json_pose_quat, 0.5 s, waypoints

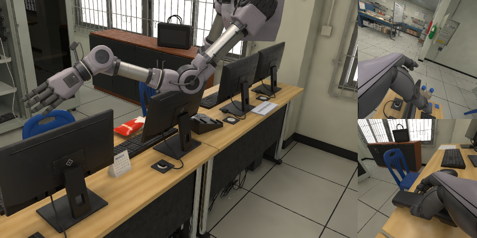R 330 -527 51, 51 -37 -78, -60 -80 0, 35, tips 15 25 124, 23 75 125, 5 75 125, -13 73 121, -33 71 109. L 749 389 509, 77 -22 -59, -28 -96 0, 96, tips 15 12 123, 26 -105 124, 5 -106 125, -16 -106 122, -40 -102 103. Base. Camera 422 1360 894, -10 -90 -43, -99 9 4
{"right": {"position": [0.330, -0.527, 0.051], "rotation": [0.103, 0.894, -0.298, 0.319], "gripper": 0.035, "thumb": [0.015, 0.025, 0.124], "index": [0.023, 0.075, 0.125], "middle": [0.005, 0.075, 0.125], "ring": [-0.013, 0.073, 0.121], "little": [-0.033, 0.071, 0.109]}, "left": {"position": [0.749, 0.389, 0.509], "rotation": [0.062, 0.883, -0.127, 0.448], "gripper": 0.096, "thumb": [0.015, 0.012, 0.123], "index": [0.026, -0.105, 0.124], "middle": [0.005, -0.106, 0.125], "ring": [-0.016, -0.106, 0.122], "little": [-0.040, -0.102, 0.103]}, "base": [0.000, 0.000, 0.000]}

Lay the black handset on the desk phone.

{"right": {"position": [0.290, -0.553, 0.115], "rotation": [0.043, 0.916, -0.157, 0.366], "gripper": 0.020, "thumb": [0.018, 0.050, 0.116], "index": [0.022, 0.060, 0.122], "middle": [0.005, 0.068, 0.124], "ring": [-0.013, 0.070, 0.120], "little": [-0.033, 0.070, 0.109]}, "left": {"position": [0.749, 0.389, 0.510]}}
